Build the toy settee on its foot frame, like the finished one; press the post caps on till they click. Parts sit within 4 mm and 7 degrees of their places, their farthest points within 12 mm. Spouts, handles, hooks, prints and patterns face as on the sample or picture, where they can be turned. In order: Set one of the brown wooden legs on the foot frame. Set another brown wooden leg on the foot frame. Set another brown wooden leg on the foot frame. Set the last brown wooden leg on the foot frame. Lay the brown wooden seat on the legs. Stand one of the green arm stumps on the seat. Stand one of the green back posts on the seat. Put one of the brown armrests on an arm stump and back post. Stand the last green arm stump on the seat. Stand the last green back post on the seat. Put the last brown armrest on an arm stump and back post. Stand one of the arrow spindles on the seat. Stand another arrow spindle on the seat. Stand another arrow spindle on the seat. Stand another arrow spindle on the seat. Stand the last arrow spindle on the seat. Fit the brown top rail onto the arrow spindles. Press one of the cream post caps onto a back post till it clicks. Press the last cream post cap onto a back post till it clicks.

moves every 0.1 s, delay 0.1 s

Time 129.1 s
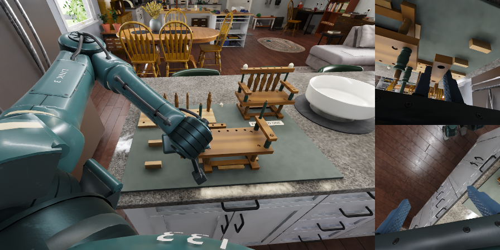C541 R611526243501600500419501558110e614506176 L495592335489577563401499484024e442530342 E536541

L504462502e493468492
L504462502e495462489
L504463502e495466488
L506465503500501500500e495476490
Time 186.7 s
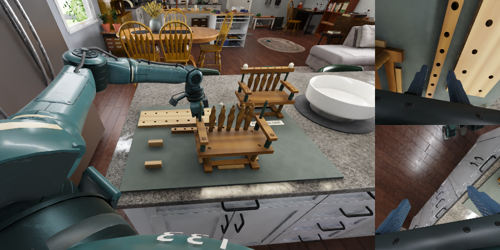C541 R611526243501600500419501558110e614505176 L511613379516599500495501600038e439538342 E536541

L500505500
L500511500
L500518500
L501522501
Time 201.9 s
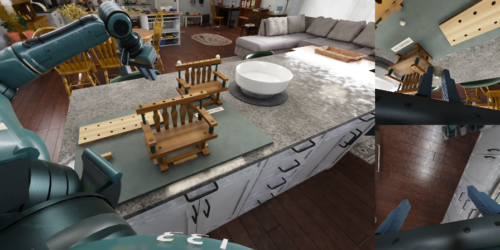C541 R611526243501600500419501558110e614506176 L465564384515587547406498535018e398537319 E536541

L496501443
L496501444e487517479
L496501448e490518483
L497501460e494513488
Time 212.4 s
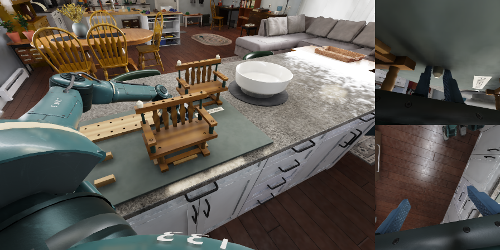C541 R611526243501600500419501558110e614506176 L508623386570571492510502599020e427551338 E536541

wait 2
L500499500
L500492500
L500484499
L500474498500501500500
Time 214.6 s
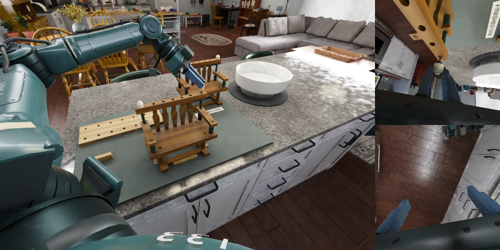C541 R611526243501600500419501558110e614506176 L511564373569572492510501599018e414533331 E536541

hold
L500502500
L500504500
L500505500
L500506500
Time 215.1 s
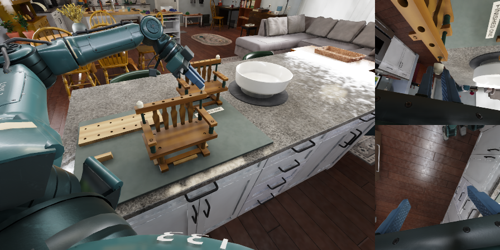C541 R611526243501600500419501558110e614506176 L511565373569572492510501599018e414533331 E536541

L500505500
L500504500
L500503500
hold
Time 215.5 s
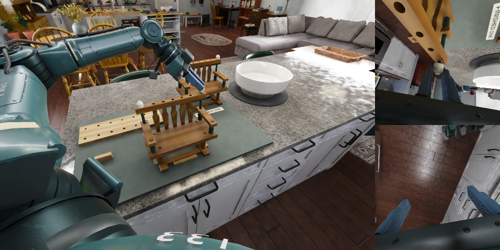C541 R611526243501600500419501558110e614506176 L511567373569572492510501599018e413534331 E536541

hold
hold
L500500500500499498500
L500501500499499496500
L499502500499500493500
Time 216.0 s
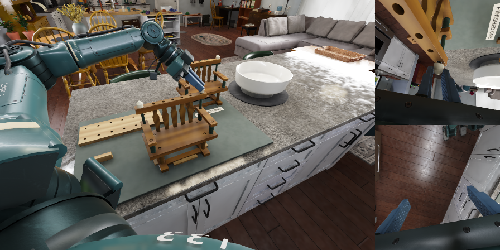C541 R611526243501600500419501558110e614506176 L511567373570571492510501599018e413534331 E536541

L499502501499500491500
L499502501499500491500
L499502500499500494500
hold
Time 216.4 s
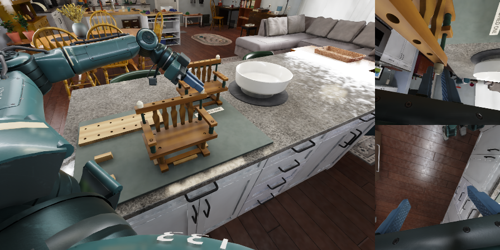C541 R611526243501600500419501558110e614506176 L511568373578563491510501599018e410536329 E536541

L500501500
L501501500500500500500
hold
L500501500
L500502500
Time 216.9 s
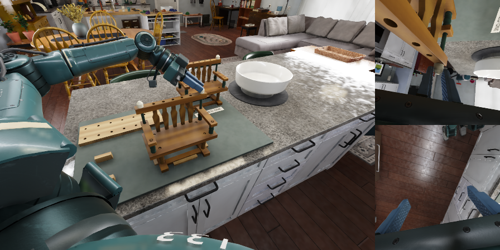C541 R611526243501600500419501558110e614506176 L511568373579560491510501600018e410537329 E536541

L501505500500500502500
L502508500500500503500
L502510500500500504500
L501510500
L500508500499501502500
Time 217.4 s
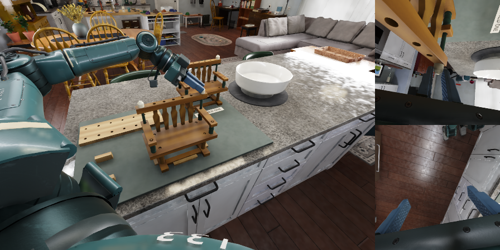C541 R611526243501600500419501558110e614506176 L511569373578562492509501600018e410537330 E536541

L499504500499501500500
L499503500
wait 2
L499502500
L499501500499500500516
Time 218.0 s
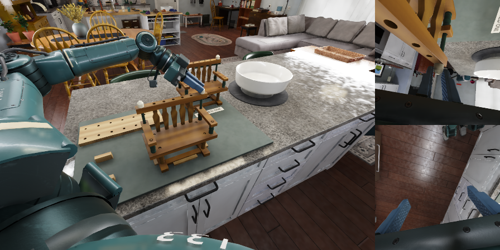C541 R611526243501600500419501558110e614506176 L511568373579561491510501599018e410537329 E536541

hold
L500500500
hold
L500498500
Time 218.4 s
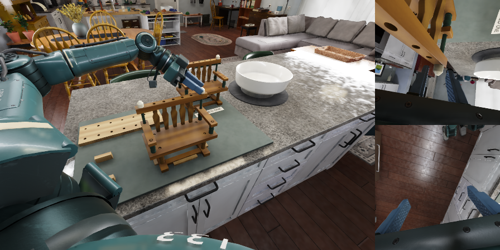C541 R611526243501600500419501558110e614506176 L511569373579561491510502599034e410537329 E536541

L500492500
L499485500e500493499
L492482497500499500500
L483483493500498500500
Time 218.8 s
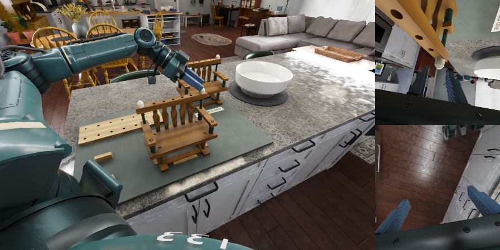C541 R611526243501600500419501558110e614505176 L510564373579561491510502599034e410536329 E536541

L468490488500497500500
L456496485500495500500
L447500482500494500500
L446499480500494500500
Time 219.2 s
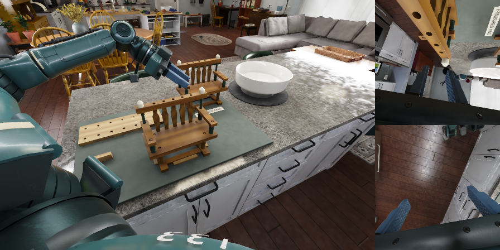C541 R611526243501600500419501558110e614506176 L496561367579561496504502600034e400537321 E536541

L446500480500495500500
L445500480500495500500
L446500480500495500500
L446500480500494500537e482518453
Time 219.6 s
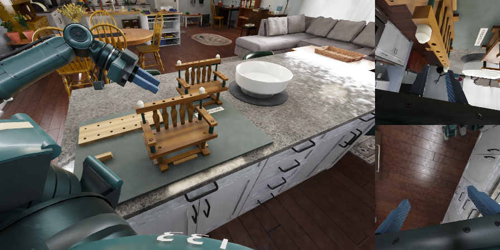C541 R611526243501600500419501558110e614506176 L473560359579561503495501600034e387544302 E536541

L448500481500495500500e487519456
L450501483499495500500e491517460
L453502484499495500500
L458502486500496500500
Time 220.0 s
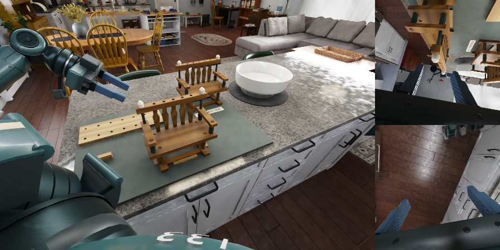C541 R611526243501600500419501558110e614506176 L452560351579560509487502599059e381552283 E536541

L473502491500498500500
L490501497
hold
hold
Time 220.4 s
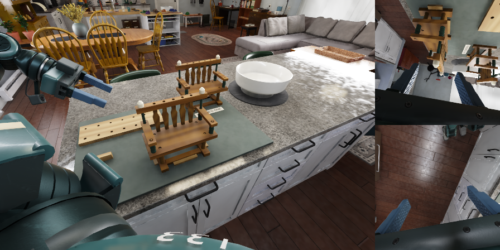C541 R611526243501600500419501558110e614506176 L443561348579560512484502599071e380555274 E536541

hold
hold
hold
hold
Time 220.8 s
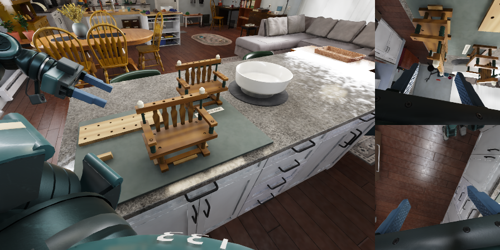C541 R611526243501600500419501558110e614506176 L443561348579560511484502599071e380554274 E536541

hold
hold
hold
hold
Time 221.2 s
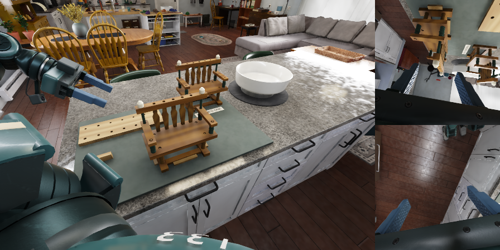C541 R611526243501600500419501558110e614506176 L443561348579560511484502599071e380554274 E536541

done
